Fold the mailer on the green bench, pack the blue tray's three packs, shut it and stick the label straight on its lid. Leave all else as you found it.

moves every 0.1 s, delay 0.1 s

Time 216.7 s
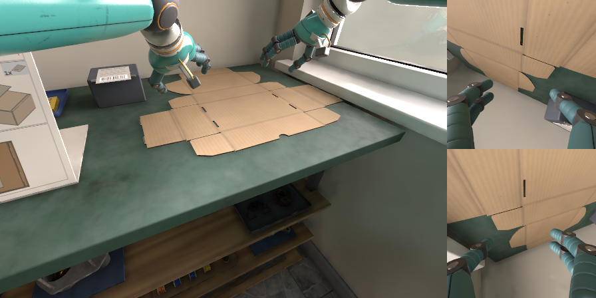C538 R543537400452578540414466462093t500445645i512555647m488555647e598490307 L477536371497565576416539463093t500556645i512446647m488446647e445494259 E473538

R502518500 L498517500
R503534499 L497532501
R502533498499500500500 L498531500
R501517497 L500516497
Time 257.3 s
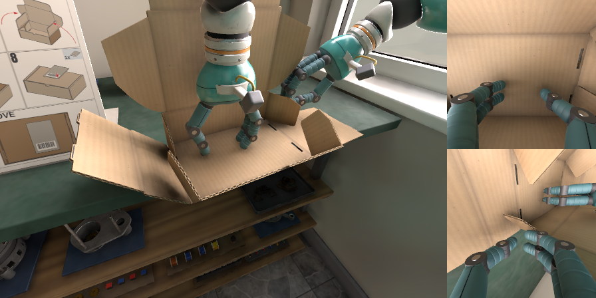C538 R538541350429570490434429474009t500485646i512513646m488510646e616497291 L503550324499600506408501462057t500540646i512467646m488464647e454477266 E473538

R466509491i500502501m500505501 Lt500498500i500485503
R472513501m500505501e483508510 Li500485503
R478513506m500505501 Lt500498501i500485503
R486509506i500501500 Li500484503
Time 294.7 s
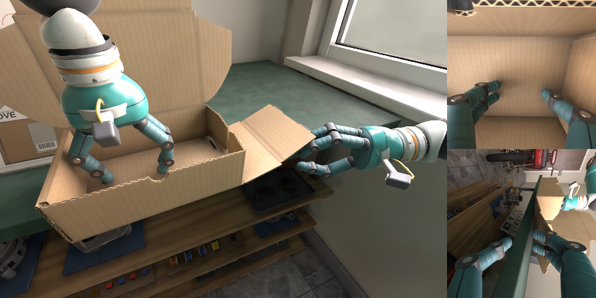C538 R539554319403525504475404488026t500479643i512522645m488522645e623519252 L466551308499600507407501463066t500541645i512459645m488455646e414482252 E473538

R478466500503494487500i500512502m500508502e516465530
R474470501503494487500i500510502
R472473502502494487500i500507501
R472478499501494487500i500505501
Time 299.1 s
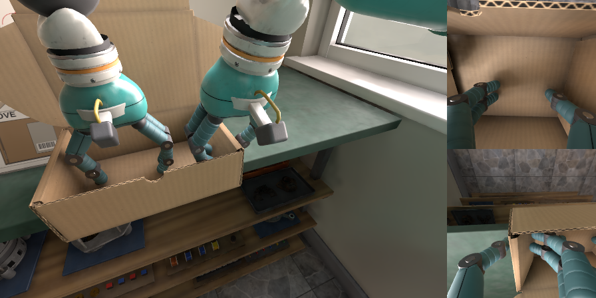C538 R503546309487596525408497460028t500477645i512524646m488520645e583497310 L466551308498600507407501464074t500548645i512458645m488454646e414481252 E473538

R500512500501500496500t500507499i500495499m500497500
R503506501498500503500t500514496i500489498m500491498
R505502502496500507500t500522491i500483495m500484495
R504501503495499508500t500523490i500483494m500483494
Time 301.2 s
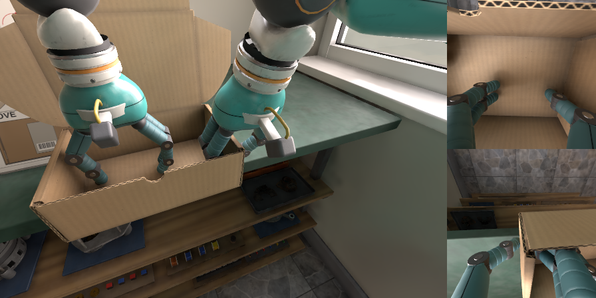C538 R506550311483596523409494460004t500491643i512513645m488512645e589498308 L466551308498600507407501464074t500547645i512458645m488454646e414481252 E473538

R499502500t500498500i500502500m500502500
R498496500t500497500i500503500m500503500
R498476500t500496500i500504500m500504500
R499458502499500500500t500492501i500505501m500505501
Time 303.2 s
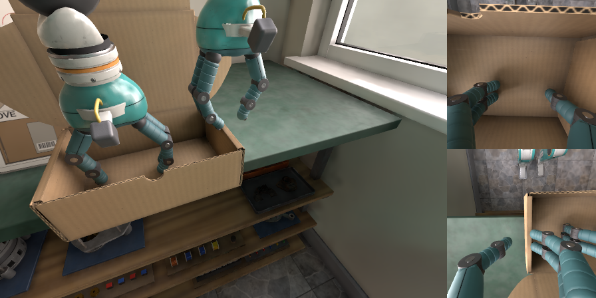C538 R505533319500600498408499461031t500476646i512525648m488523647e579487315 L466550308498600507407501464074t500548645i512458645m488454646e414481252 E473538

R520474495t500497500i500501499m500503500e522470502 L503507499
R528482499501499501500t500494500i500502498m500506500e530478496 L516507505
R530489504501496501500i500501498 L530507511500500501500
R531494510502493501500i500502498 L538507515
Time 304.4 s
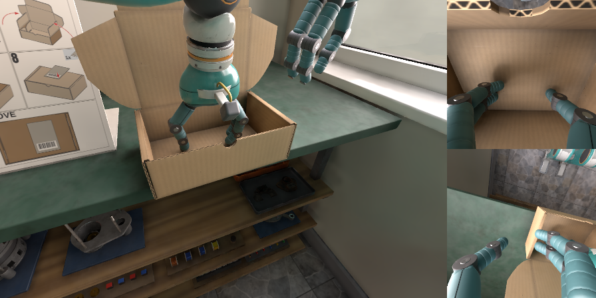C538 R539520332491599509424499435043t500469646i512530647m488529647e613465303 L496550330494598520406501466072t500549646i512465644m488454647e447482264 E473538

L510507537508499505500i500483503
L504507524505499504500i500481503
L501508509i500479503
Li500480502
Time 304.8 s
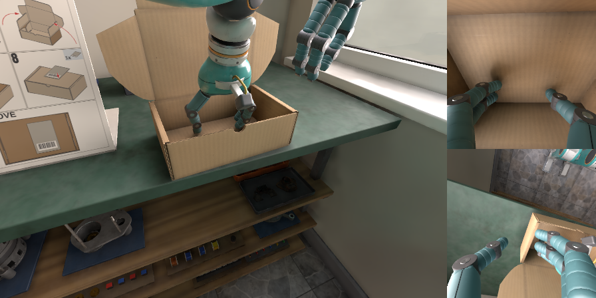C538 R542520335490599510426499433043t500469646i512530647m488529647e616464301 L500550342490595529406501466076t500549646i512459645m488453647e463480265 E473538

R500501501 Li500483501
hold
L500509499
R501501502 Li500497501
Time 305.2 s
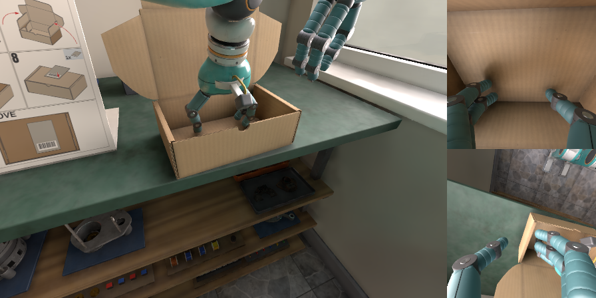C538 R542520335490599510426500433043t500469646i512530647m488529647e616464301 L500550342491595530406502465083t500548646i512443646m488453647e463480265 E473538

R502501502 L500508498499500503500i500502502
Li500506502
Li500510502
Li500513502
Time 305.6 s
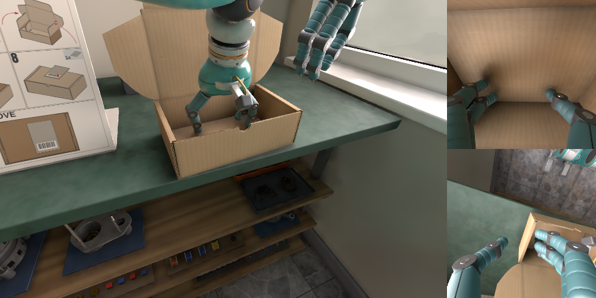C538 R542520335490599510426499433043t500469646i512530647m488529647e616463301 L500550342491595530406502465086t500549646i512438646m488453647e462481265 E473538

Li500515502
L498503498i500518502
L498494498t500499500i500520502
L501488503503500500500i500520501e492491502
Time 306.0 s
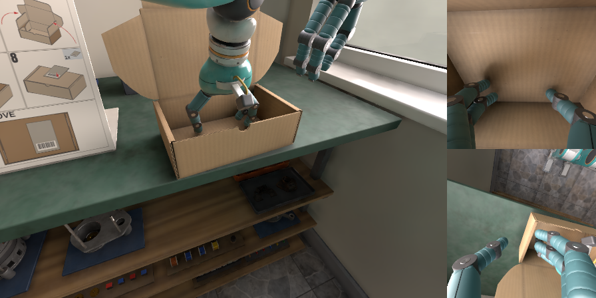C538 R542521335490599510426499433043t500469646i512530647m488529647e616463300 L500550342491595529406502465083t500549646i512444646m488453647e462480265 E473538

L510487512512501492500i500510500e480495501
L518491517518503485500i500498499e473504499
L521493520520503482500i500494500
L518495520516503485500i500494500
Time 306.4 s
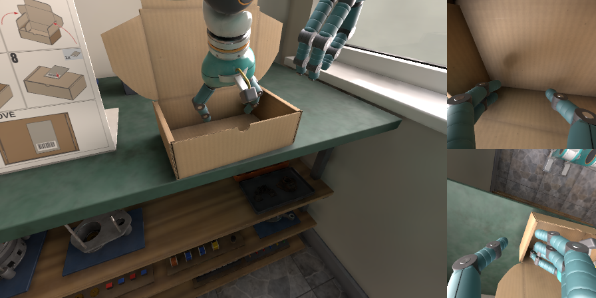C538 R542520335490599510426499433043t500469646i512530647m488529647e617463300 L506544348505588547407521470077t500549646i512457647m488453647e455479265 E473538

L513498521508503492500i500496500
L510500523502504497500
L509501523500504499500
L506501518500503500500
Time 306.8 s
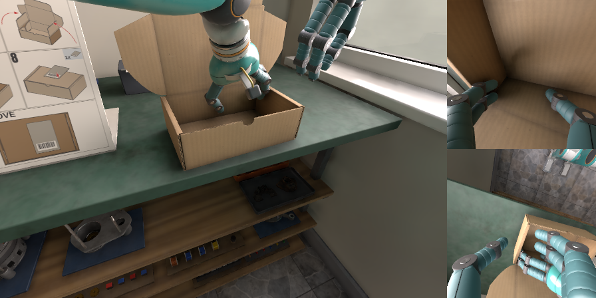C538 R542520335490599510426500433043t500469646i512530647m488529647e616463300 L511543357517582555409534477079t500549646i512453647m488453647e457482264 E473538

L503501509
L499497498
L494487488500499501500
L490481480498499501500
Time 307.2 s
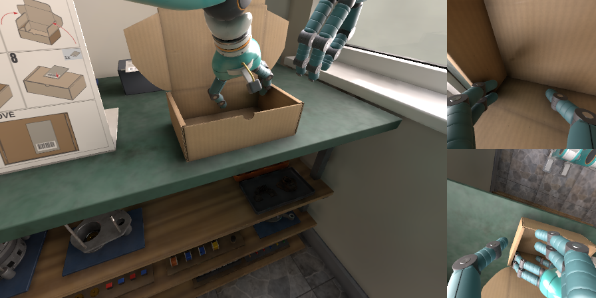C538 R542521335490599510426499433043t500469646i512530647m488529647e616463300 L512542360518582555408534479079t500549646i512453647m488453647e465481264 E473538

L490475476495498502500
L490470473490496505500
L491467471487494507500e491470505
L492466471487494507500
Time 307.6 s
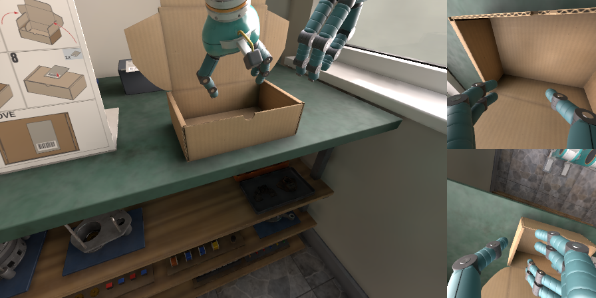C538 R542521335490599510426499433043t500469646i512530647m488529647e617463300 L508530349511587548408527472079t500549646i512453647m488453647e451475266 E473538

L494475479490496506500
L497489490494498503500
hold
hold
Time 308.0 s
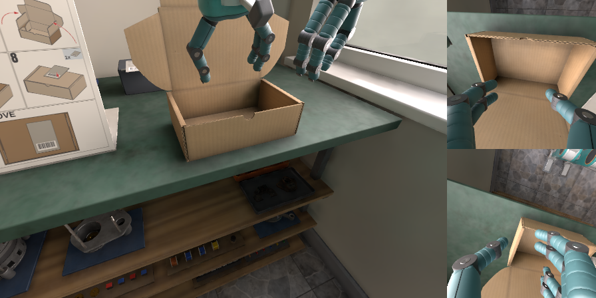C538 R542521335490599510426499433043t500469646i512530647m488529647e616463300 L505522342503592538408517465079t500549646i512453647m488453647e450466267 E473538

hold
L500500500
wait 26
B500500499
B500503495
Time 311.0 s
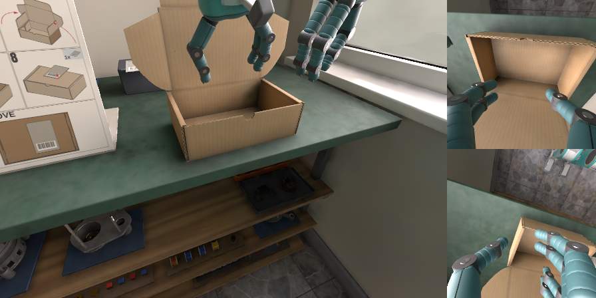C538 R542521335490599510426499433043t500469646i512530647m488529647e616463300 L505522342503593538408517465079t500549646i512453647m488453647e450466267 E473538

B501507488
B502511480
B503515472
B504519464
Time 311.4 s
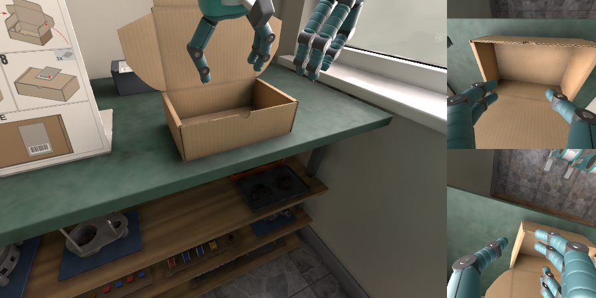C538 R542521335490599510426499433043t500469646i512530647m488529647e616463302 L505522342503593538408517465079t500549646i512453647m488453647e450466267 E473538

B505523458
B506526452
B506529446
B507532441
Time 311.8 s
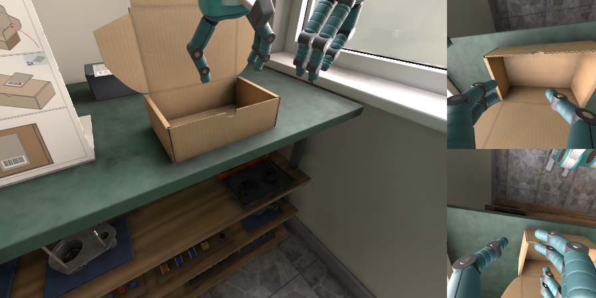C538 R542521335490599510426499433043t500469646i512530647m488529647e616463303 L505522342503593538408517465079t500549646i512453647m488453647e450466266 E473538

B507534437
B508535434
B508537432
B509538430
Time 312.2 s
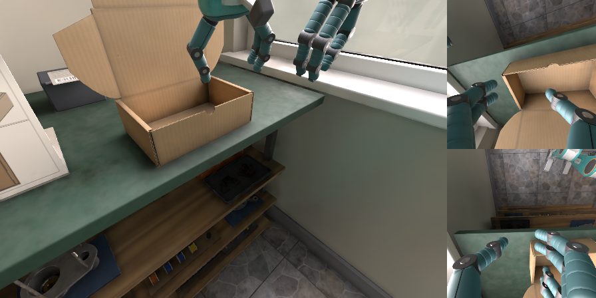C538 R542521335490599510426499433043t500469646i512530647m488529647e616463304 L505522342503593538408517465079t500549646i512453647m488453647e450466266 E473538

B509538429
B509538429
B509537431
B508536433
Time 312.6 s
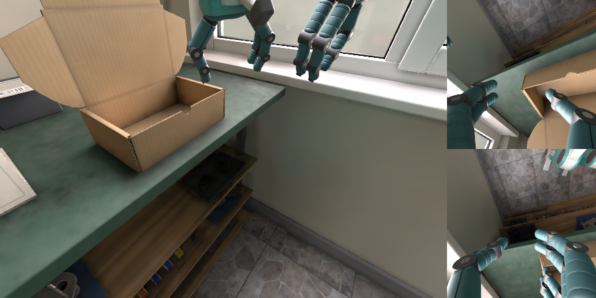C538 R542521335490599510426499433043t500469646i512530647m488529647e616463304 L505522342503593538408517465079t500549646i512453647m488453647e450466266 E473538

B508534435
B507532439
B507530444
B506528449
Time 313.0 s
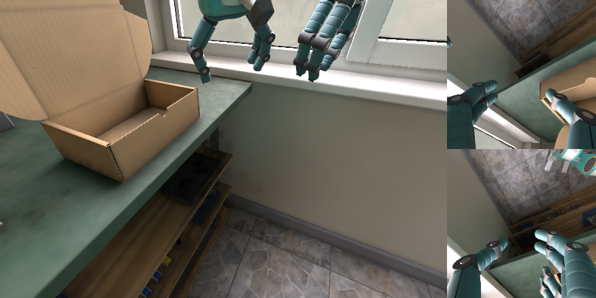C538 R542521335490599510426499433043t500469646i512530647m488529647e616463303 L505522342503593538408517465079t500549646i512453647m488453647e450466266 E473538

B505525455
B504521461
B503517468
B502513475
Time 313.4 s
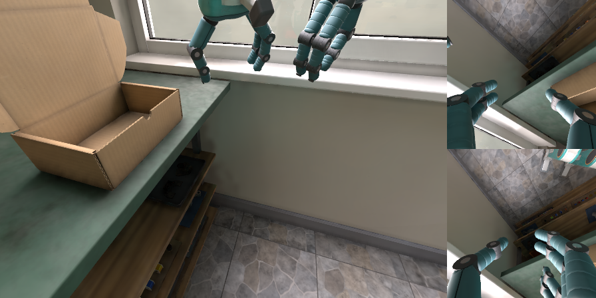C538 R542521335490599510426499433043t500469646i512530647m488529647e616463302 L505522342503593538408517465079t500549646i512453647m488453647e450466267 E473538

B502509483
B501505491
hold
hold
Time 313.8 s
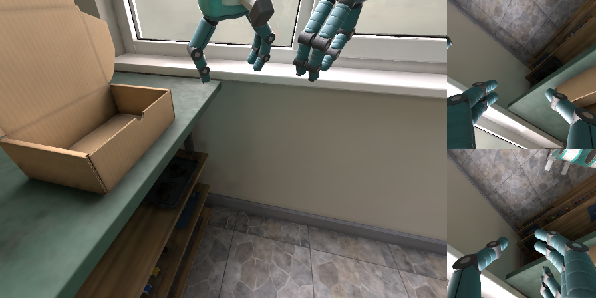C538 R542521335490599510426499433043t500469646i512530647m488529647e617463300 L505522342503593538408517465079t500549646i512453647m488453647e450466267 E473538

hold
hold
hold
hold
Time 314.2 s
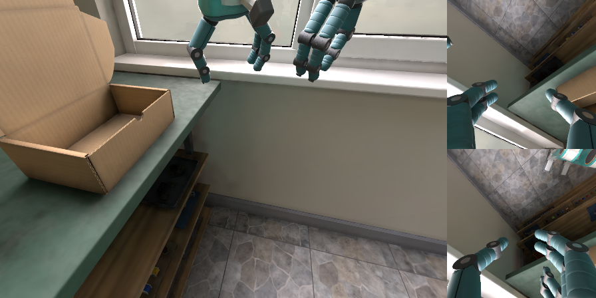C538 R542521335490599510426499433043t500469646i512530647m488529647e616463300 L505522342503593538408517465079t500549646i512453647m488453647e450466267 E473538

hold
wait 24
L498499500
L495496500500499500500
L489492500500497499500
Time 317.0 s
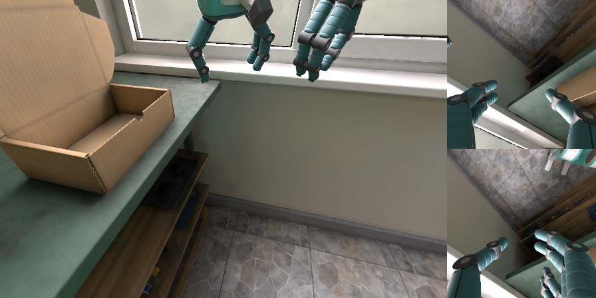C538 R542521335490599510426499433043t500469646i512530647m488529647e616463300 L505521342503593538408517464079t500549646i512453647m488453647e450466267 E473538

L482488500501495499500e484490499
L475484499501494499500e478485498
L470480498501493498500e474482496
L465477495500491498500e469480493
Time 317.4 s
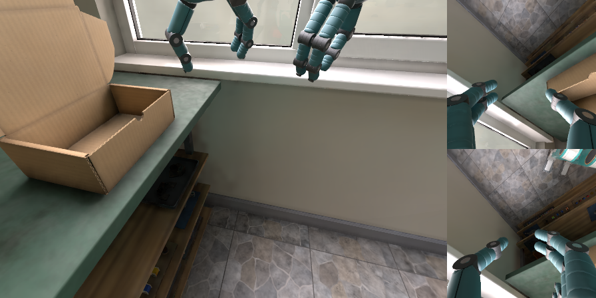C538 R542521335490599510426499433043t500469646i512530647m488529647e616463300 L496515341501592539411519458079t500549646i512453647m488453647e443462266 E473538

L461474492500490498500e466477490
L457473488500489498500e463475487
L455470484500488497500e461472482
L454470478499487497500e460472478
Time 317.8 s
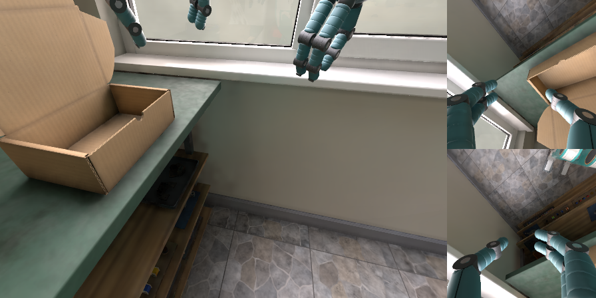C538 R542521335490599510426499433043t500469646i512530647m488529647e616463300 L479504337499592540420523445079t500549646i512453647m488453647e428452262 E473538

L453471473499486497500e461471474
L454473469499486497500e462472469
L456473465499485497500e464472465
L458477462498485497500e467475463
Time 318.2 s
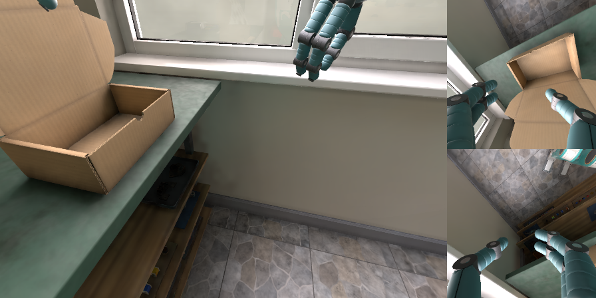C538 R542521335490599510426499433043t500469646i512530647m488529647e616464300 L459491325495592539434526430079t500549646i512453647m488453647e411440251 E473538

L461481460498486497500e470478462
L466482459498486497500e474480461
L471486459498487497500e478483462
L475488461498488497500e481486463
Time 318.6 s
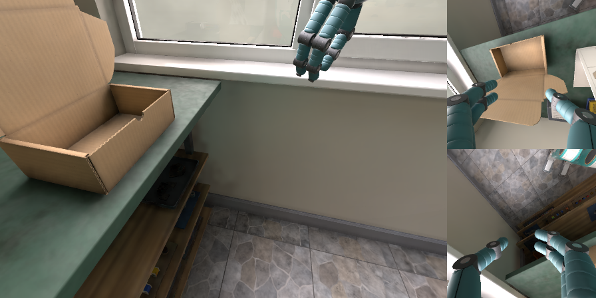C538 R542521335490599510426499433043t500469646i512530647m488529647e616464300 L443483308492593536452528417079t500549646i512453647m488453647e398431234 E473538

L479491464498489497500e485490467
L483493468498490498500e488492471
L487496473498492498500e491493475
L491498479498494498500
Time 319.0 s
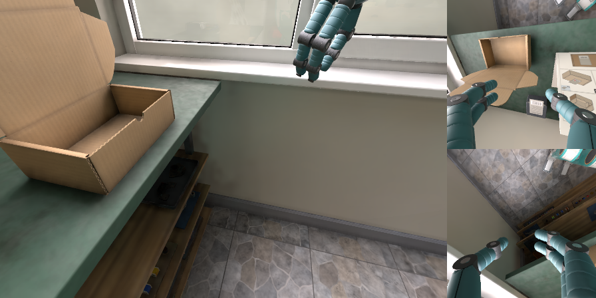C538 R542521335490599510426499433043t500469646i512530647m488529647e616463300 L434480293490594533466528410079t500549646i512453647m488453647e391426219 E473538

L494497486499496499500
L497499492
L499500497
hold
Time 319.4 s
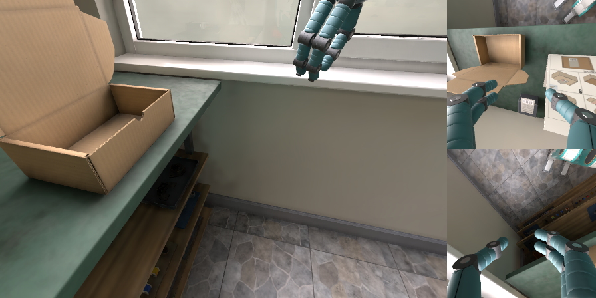C538 R542521335490599510426499433043t500469646i512530647m488529647e616463300 L432479287490595531471527408079t500549646i512453647m488453647e388425213 E473538

hold
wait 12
L496498498
L479489487501499503500
L461480476503499506500
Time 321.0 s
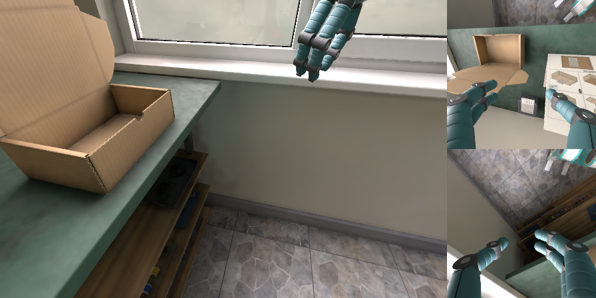C538 R542521335490599510426499433043t500469646i512530647m488529647e616463300 L432479287490595531471527408079t500549646i512453647m488453647e388425212 E473538

L451478469504500507500
L448483468503500507500e490503445
L447491469500500507500e494506449
L447497470497500506500e497508455
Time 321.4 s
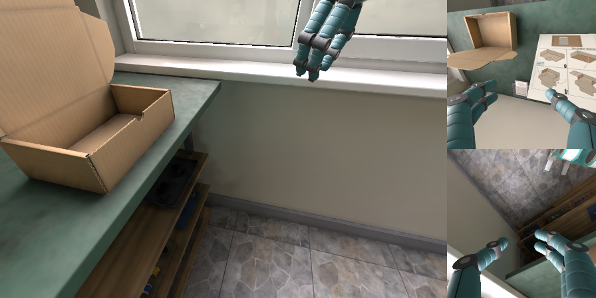C538 R542521335490599510426499433043t500469646i512530647m488529647e616464300 L412471276481592535469529409079t500549646i512453647m488453647e383426192 E473538

L446502470495499505500
L446501470495499505500
L445502470495499505500
L445505471494499505500
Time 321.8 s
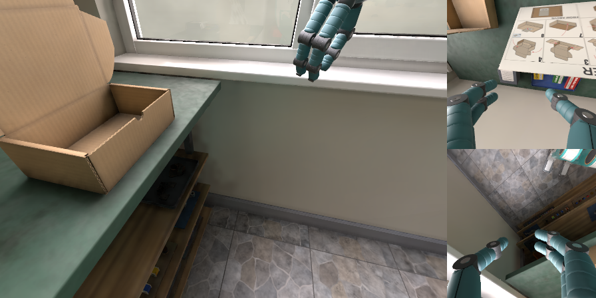C538 R542520335490599510426499433043t500469646i512530647m488529647e616463300 L389470262474592530467521408079t500549646i512453647m488453647e383429174 E473538

L445507472494499504500
L446511473493499502500
L449521475493500498500
L452531478494500495500
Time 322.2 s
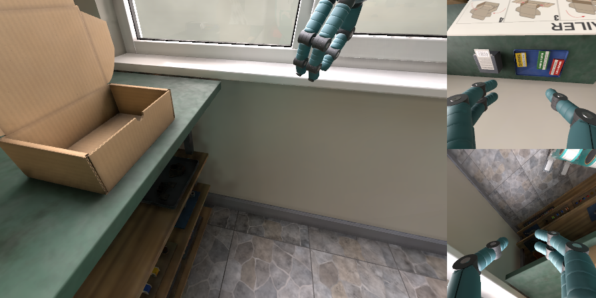C538 R542521335490599510426499433043t500469646i512530647m488529647e616463300 L365473250469593522468511406079t500549646i512453647m488453647e384433163 E473538

L457540481494499495500
L463547485494499495500
L472554490494500494500
L481558494495500494500
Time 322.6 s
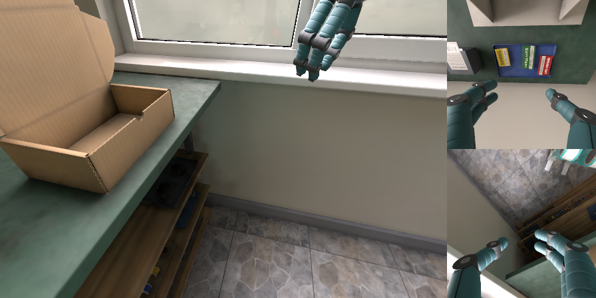C538 R542521335490599510426499433043t500469646i512530647m488529647e616463300 L346490241476596513469505405079t500549646i512453647m488453647e383436163 E473538

L488561498495500494500e493507522
L493562501496500493500
L496561502497500494500
L498559500497499494500
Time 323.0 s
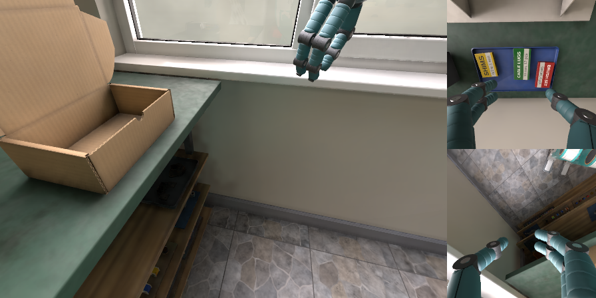C538 R542521335490599510426499433043t500469646i512530647m488529647e616463300 L340516240486599506469501405079t500549646i512453647m488453647e380439172 E473538

L499536500
L500512500
L501500499
hold
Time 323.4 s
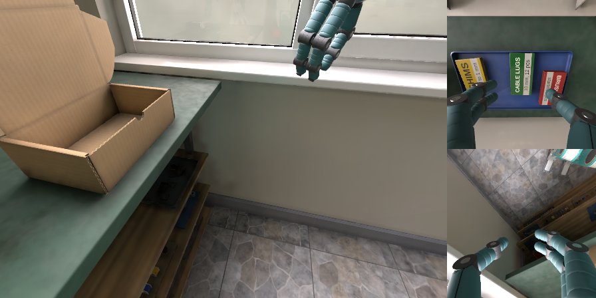C538 R542520335490599510426499433043t500469646i512530647m488529647e617463300 L339532240492600503470500405079t500549646i512453647m488453647e378444178 E473538

L500500500
hold
hold
hold
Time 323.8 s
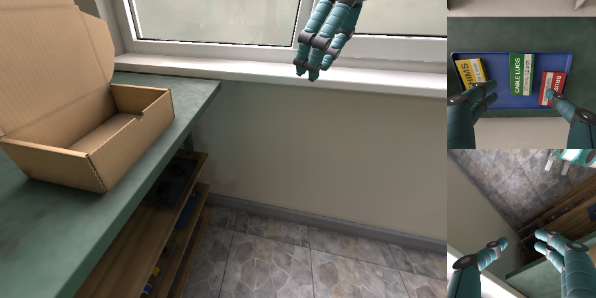C538 R542521335490599510426499433043t500469646i512530647m488529647e616463300 L339532240491600503470500405079t500549646i512453647m488453647e378444178 E473538

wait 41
L500502500t500499500m500501500
L500514501t500495500i500505500m500505500
L501528502499499499500
L501535501t500496500
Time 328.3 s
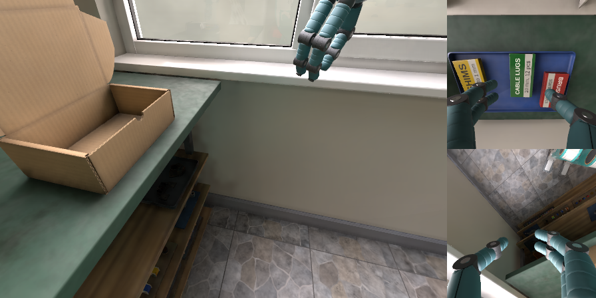C538 R542521335490599510426499433043t500469646i512530647m488529647e616463300 L339536240491600503470500405074t500546646i512454647m488455647e377445179 E473538

L500534501500499500500i500501500
L500525500i500501500
L501516500t500497500i500503500m500503500
L500507500t500499500i500501500m500501500
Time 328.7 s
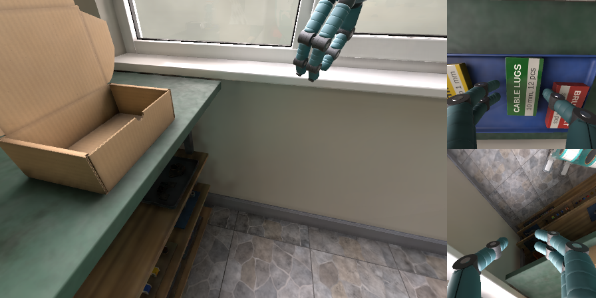C538 R542521335490599510426499433043t500469646i512530647m488529647e616463300 L340549241492600502471500404069t500544646i512457647m488458647e376451184 E473538

L500502500m500499500
Lt500501500m500499500
Lt500496500i500504500m500504500
Lt500488500i500512500m500512500
Lm500512500
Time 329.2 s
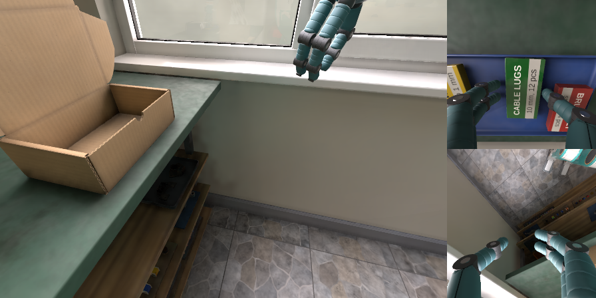C538 R542521335490599510426499433043t500469646i512530647m488529647e616463300 L340550241492600503471500404067t500542646i512458647m488458647e376452184 E473538

Lt500501500i500512500m500506500
Lt500498499i500501500m500502499
Lt500493499i500501500m500503499
L500500499t500488498i500501499m500504499
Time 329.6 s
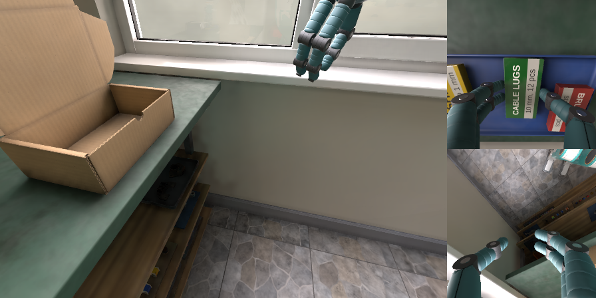C538 R542521335490599510426499433043t500469646i512530647m488529647e616463300 L340549241492600503471500404054t500538646i512466647m488467647e376452184 E473538

L500492499t500490498i500503499m500505499
L500480500t500490498i500506499m500508499e502488495
L500464501t500492499i500508500m500509499e503482492
L500456500
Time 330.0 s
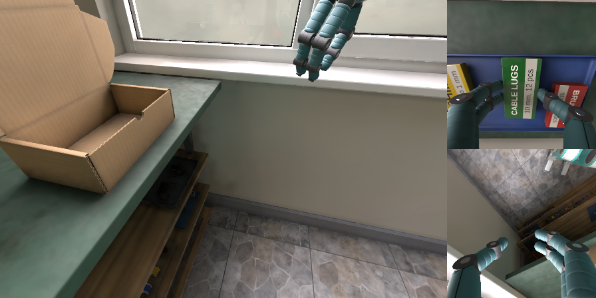C538 R542520335490599510426499433043t500469646i512530647m488529647e617463300 L340546241492600502471500404051t500533645i512464646m488465647e376450183 E473538

L500469500
hold
hold
L500500501t500490498i500505499
